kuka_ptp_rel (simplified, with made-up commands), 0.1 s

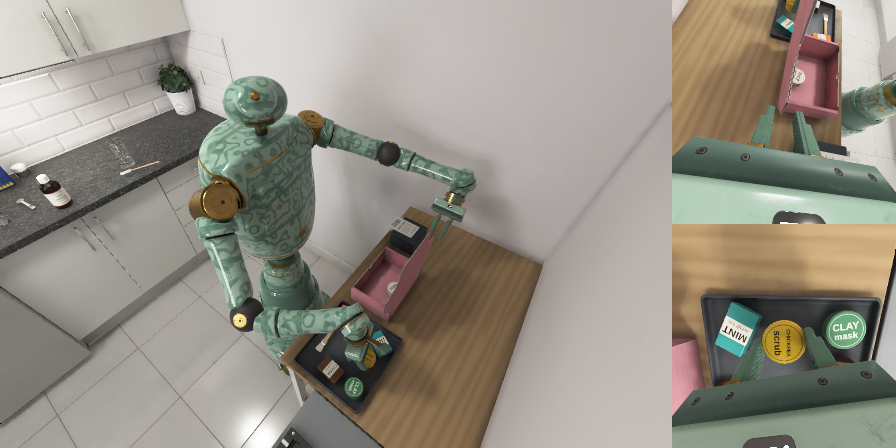R joints 37 30 -35 85 69 -103 53, 533 -261 54, 25 3 -97, 10 -99 -1, 54. L joints 72 25 -57 34 141 -112 -57, 584 209 188, -11 -69 -71, -99 14 1, 26. Torso joints 450. Base. Camera 633 -616 1003, -34 61 -71, 87 48 -1

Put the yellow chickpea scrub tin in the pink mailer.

R: PTP_REL {A1 -0.18, A2 -1.22, A3 -0.92, A4 3.25, A5 0.59, A6 -3.67, A7 5.91}
R: GRIP(50.5)
